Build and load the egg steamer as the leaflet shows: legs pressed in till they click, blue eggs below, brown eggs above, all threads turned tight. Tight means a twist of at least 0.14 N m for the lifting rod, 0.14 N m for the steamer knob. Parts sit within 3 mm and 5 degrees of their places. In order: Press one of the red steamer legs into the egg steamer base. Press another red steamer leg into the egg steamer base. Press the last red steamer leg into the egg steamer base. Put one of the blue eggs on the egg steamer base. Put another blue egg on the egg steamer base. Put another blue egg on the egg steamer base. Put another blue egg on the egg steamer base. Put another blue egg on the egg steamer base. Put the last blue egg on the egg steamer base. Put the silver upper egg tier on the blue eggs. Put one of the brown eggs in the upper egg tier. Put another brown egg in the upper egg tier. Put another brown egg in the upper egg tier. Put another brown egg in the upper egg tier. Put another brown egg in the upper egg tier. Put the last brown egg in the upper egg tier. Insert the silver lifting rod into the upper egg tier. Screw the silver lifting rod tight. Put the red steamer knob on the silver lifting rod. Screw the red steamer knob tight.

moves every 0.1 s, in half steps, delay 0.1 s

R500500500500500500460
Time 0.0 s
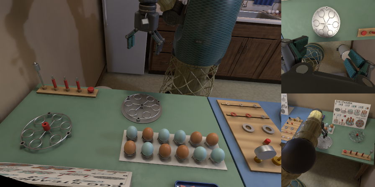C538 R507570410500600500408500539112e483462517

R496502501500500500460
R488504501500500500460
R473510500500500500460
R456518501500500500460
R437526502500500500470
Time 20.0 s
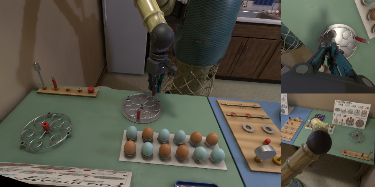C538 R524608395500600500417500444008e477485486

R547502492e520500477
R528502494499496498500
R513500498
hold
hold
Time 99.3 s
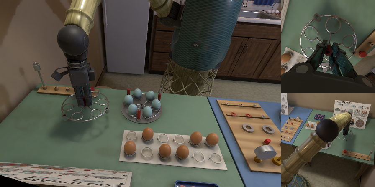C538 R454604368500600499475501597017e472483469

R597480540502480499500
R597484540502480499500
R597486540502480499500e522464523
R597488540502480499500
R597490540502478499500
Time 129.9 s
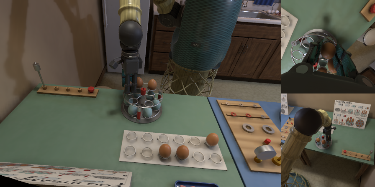C538 R492606393499600502472498596041e489463477

Re501504494
R500502500
hold
hold
R502500499500500500512
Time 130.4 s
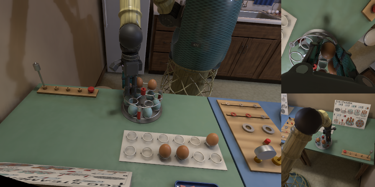C538 R493608393499600502472498596041e489464476

hold
hold
hold
R501494502
R501486502
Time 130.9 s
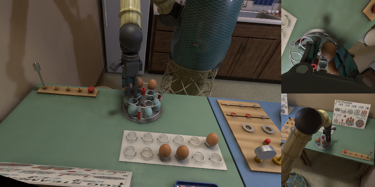C538 R493608393499600502472498596053e490464476

R500470500499500498500
R502450499
R504440495
R509440486500498500500
R518454474
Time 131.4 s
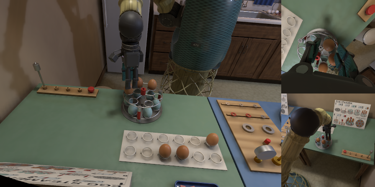C538 R494595392500600501472499596053e491459482

R528472457500496500500e511502482
R539492438500496500500e515516456
R545510424500496500500e524526435
R551522414500496500500e530534423
R553526410e530540420
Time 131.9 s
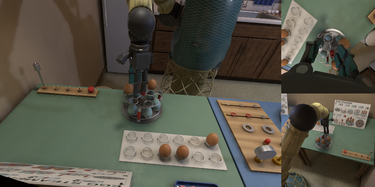C538 R503593377500600501469499595053e495462474

R551530412497496500500
R550534410
R550536410497496500500
R550536410
R546536411497496500500e530560430
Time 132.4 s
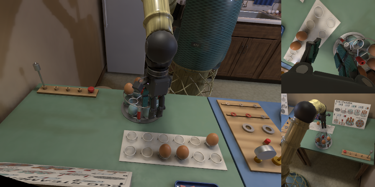C538 R517602352500600501466499594053e505474452

R544534412497496500500e527564432
R537532420497496500500e527560440
R531526432e526552451
R523518450
R514512469497498500500
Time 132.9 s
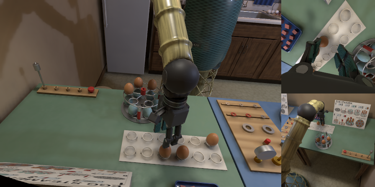C538 R527610331500600501463499593053e513490435

R505506484
R501504494
hold
hold
R500498500
hold
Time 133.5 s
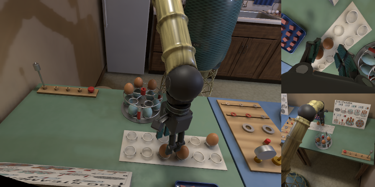C538 R528611328500600500462500593053e515494432

hold
R500498500
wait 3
R501506502
R501514502
R500528500
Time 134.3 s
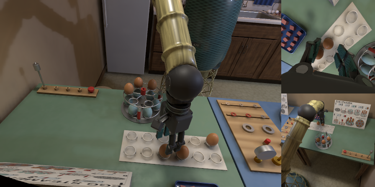C538 R528612328500600500462500593053e515494432

R502540499
R502546499
R500542500
R500532500
R500518500e496512495
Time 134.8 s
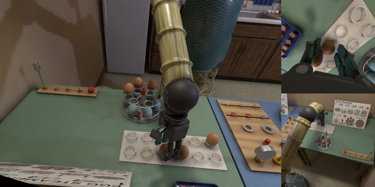C538 R529622328500600500462500593053e515499429

R501508502e496506498
Re497502500
hold
hold
R500500500500500500486
hold
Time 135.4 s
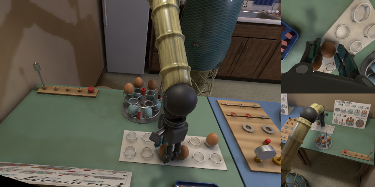C538 R529624328500600500462500593053e515501428

hold
hold
R500494500
R500486500
R500470503500496500500
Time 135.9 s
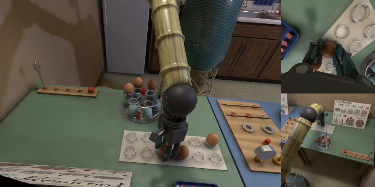C538 R528624328500600500462500593041e514501428

R497454510500490500500
R491442524500480500500
R485440546500470500500
R480442567500466500500e454440559
R481446584500464500500e449438568
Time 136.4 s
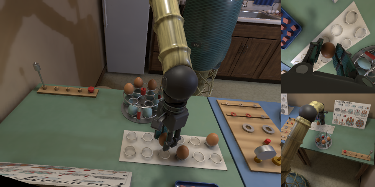C538 R526611335500600499446501584041e508488439

R484452592501464502500e451440574
R488456597503464500500
R492460599503464500500
R494462599502464499500
R500464600502464499500e457458580
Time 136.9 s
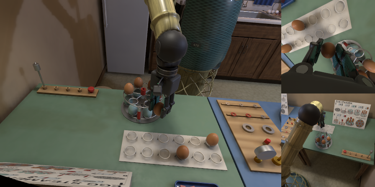C538 R522600358500600499423500564041e498475455

R504466599503464500500e459464578
R509472588503464500500e464472569
R512478573503464500500e469482556
R511486554503468500500
R508494534502478499500
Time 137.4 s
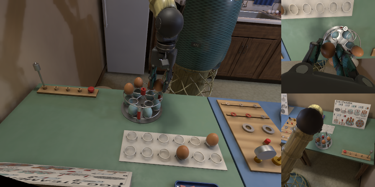C538 R524591383500600499406500535041e488465475

R506498518502488499500
hold
hold
hold
hold
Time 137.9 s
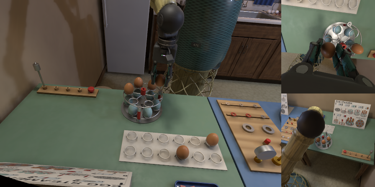C538 R525591387500600500403500524041e486465479

R500508500
R501516502
R501532502
R501544502
R502550499e501516472
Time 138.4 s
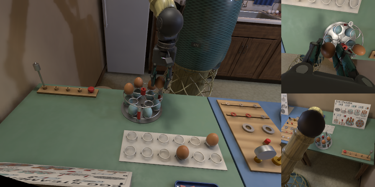C538 R525594388500600500403500524041e486466477

R502548499e500518473
R501538502e502514479
R500528503e502510486
R500518500e502506489
R501514502e501506492
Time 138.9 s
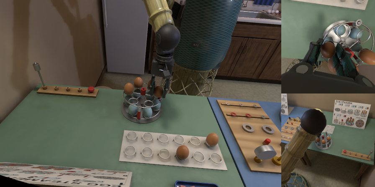C538 R525606388500600500403500524041e487470470

R501508502
hold
hold
R501502502500500500512
hold
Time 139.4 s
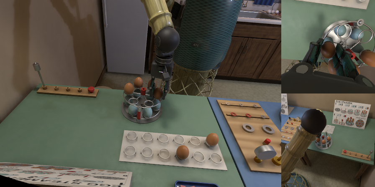C538 R525608388500600500403500524041e487470470

R502502499
hold
R500494500
R501486502
R500472500
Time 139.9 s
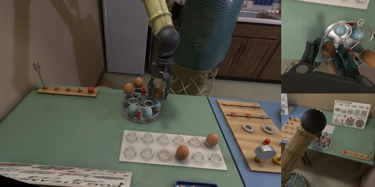C538 R525607388500600500403500524053e487470469

R500456497
R500450487
R502456476e498498507
R503472458e501510484
R505488436e511520462
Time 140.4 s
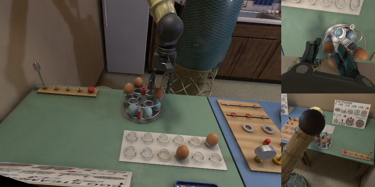C538 R525596384500600500403500524053e487467474

R513502418e520530443
R520514407e527540430
R522522403e532544423
R527526402e534548422
R531530404e537552422
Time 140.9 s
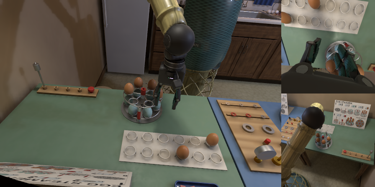C538 R530599360500600501403500524053e492476458

R532532406e539556426
R534532409e543558430
R537532412e545558434
R535530424e541554442
R532526439
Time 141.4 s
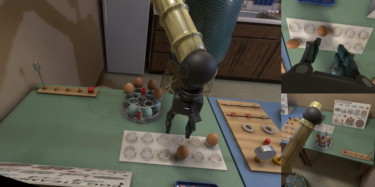C538 R539607336500600501403500524053e503492438

R526520455
R520512473
R510506487
hold
R500500500
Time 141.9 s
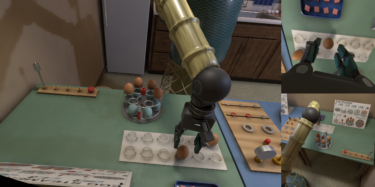C538 R544611327500600500403500524053e510500430

hold
hold
R500506500
R500516500
R500530500
R500538500
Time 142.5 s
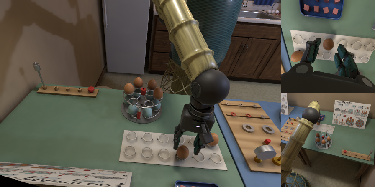C538 R544614327500600500403500524053e510501429

R500544500
R501544502e499524488
R501532502e496522491
R500518500
hold
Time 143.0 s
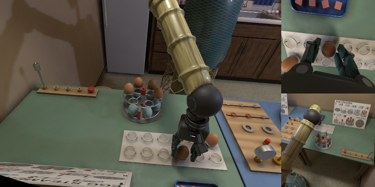C538 R544624327500600500403500524053e510507426

R500502500
hold
hold
hold
R498500501
hold
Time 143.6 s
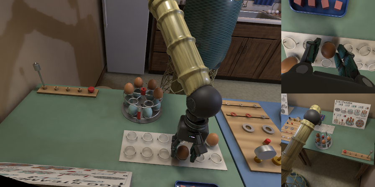C538 R544625327500600500403500524053e510507426

hold
R501498502
hold
hold
R500500500
R500500500500500500486
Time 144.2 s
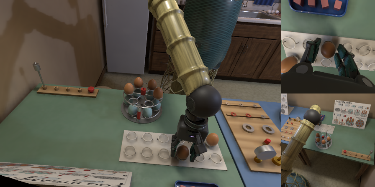C538 R544624327500600500403500524053e510507426

hold
hold
hold
R500494500
R500484500501500502497
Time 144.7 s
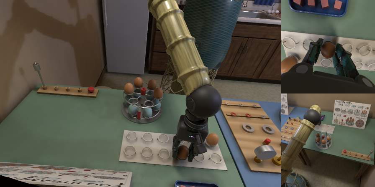C538 R544624327500600500403500524041e510507426

R498468504
R493450510
R476436525
R459434546e457444550
R444440562e443442560
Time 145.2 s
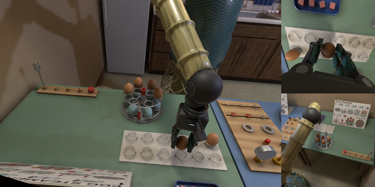C538 R540613331499600500403499524041e509500431

R434448572e440442570
R430456577e440448573
R430462580
R430466580
R428470581
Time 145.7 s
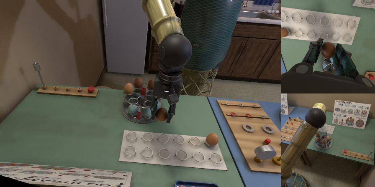C538 R522600351500600499403500524041e493484449

R428470581e441470582
R427472580
R432476573
R444478562
R460484547
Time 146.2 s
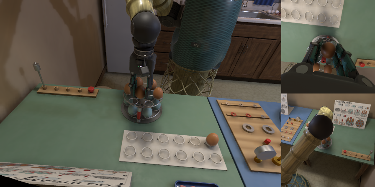C538 R503593372500600499403500524041e478476471

R474490529e478496531
R486494515
hold
hold
hold
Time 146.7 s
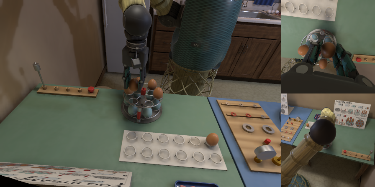C538 R498591378500600500403500524041e474474479

R500500500
hold
R500500500
R500500500
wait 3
R503506500500498500500
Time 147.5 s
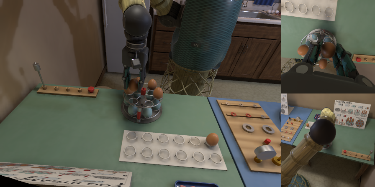C538 R498591378500600500403500524041e474474479

R503516500
R500532500
R500544500
R503550500
R503546500e494520482
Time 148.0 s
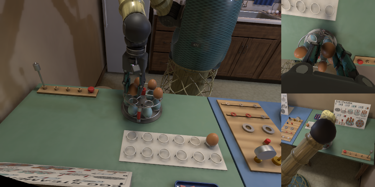C538 R498598378500600500403500524041e474476476

R501538502e492518486
R498528501
R500520500
R502514499
R500506500
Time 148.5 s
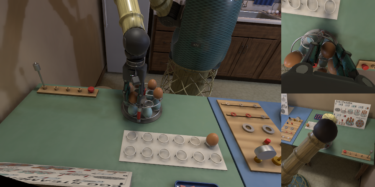C538 R498607378500600500403500524041e473480472

hold
hold
R500500500
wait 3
R502500499500500500512
hold
hold
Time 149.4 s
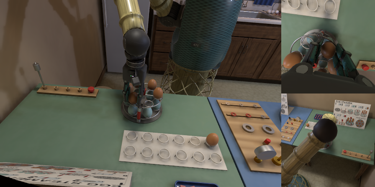C538 R498608378500600500403500524042e473480472

R500500500
R500498500
R501492502
R501478502500502500500
R503456500500506500500
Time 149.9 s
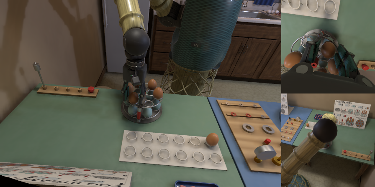C538 R498607378500600500403500524053e473479472

R506444498500510500500
R511442494500514500500e515474516
R524454489500518500500e521478504
R542470479500522500500e535480484
R561488472501522502500e549486466
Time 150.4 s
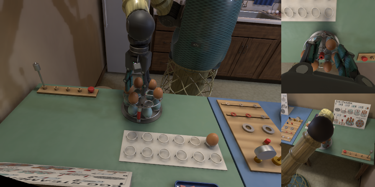C538 R502593376500600500407500536053e477473476

R578504464501524502500
R589516458500524500500
R593522458499524498500
R593526458499522498500e569508438
R593526458500522500500e569512438
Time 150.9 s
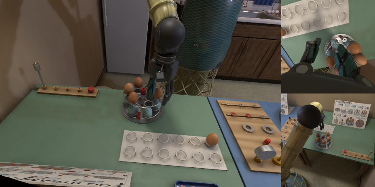C538 R525596366500600501417499556053e494471463

R595528456500524500500e573514440
R594528455499524498500e575516444
R592528456497524500500e575518446
R592528459498524501500e576522448
R592528459500522500500
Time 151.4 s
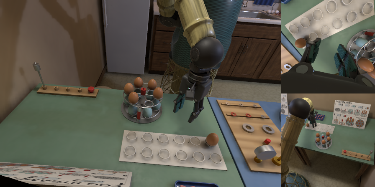C538 R550604354499600501432499573053e515475446

R590528457499520498500
R584524459499518498500
R570518467497516500500
R555514476497512500500
R535510486500508500500e522516486
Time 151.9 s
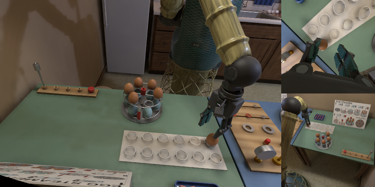C538 R573611343499600501447499585053e538483434

R518504491
R506502495
hold
hold
hold
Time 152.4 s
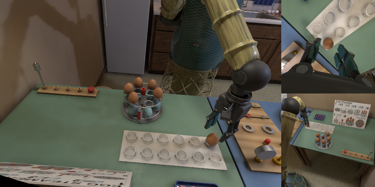C538 R576611342500600501448499585053e539485432

R498506501
R500514500
R500528500499500498500
R500540500
R500546500
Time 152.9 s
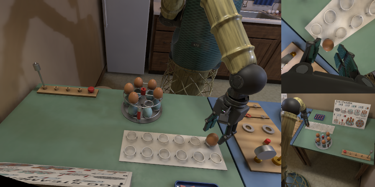C538 R576616342500600500448500585053e539486431

R502542499
R502532499
R500520500
R498508501
hold
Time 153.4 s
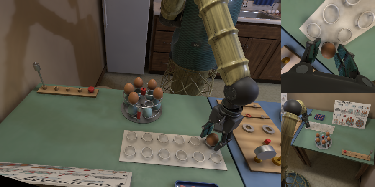C538 R576625342500600501448500585053e540491428

hold
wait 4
R503498500
hold
hold
hold
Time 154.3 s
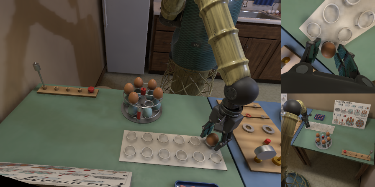C538 R576625342500600500448500585053e540491428

R500500500500500500485
hold
R500500500
hold
R500496500
R500486500
R497472502e493484510
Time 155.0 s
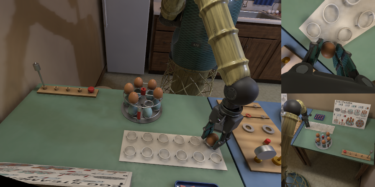C538 R576624342500600500448500585041e540491428

R492458503500502500500e488476517
R477448512e481466524
R457444522500502500500e469458536
R438444531500504500500e455454544
R426450541501504502500e448454547
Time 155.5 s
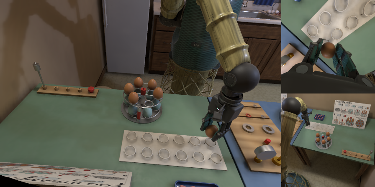C538 R571613344500600500449500586041e536483434

R417458542501504502500
R415464544502504499500
R416466545502504499500
R415468546501504502500e446468551
R413470548501504502500
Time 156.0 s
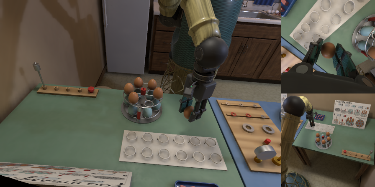C538 R549602356501600500452501588041e521471448

R413474548501504502500
R415474546501504502500
R419474546501504502500e448480554
R427476542500504500500e450484550
R439480536502504499500e464486542
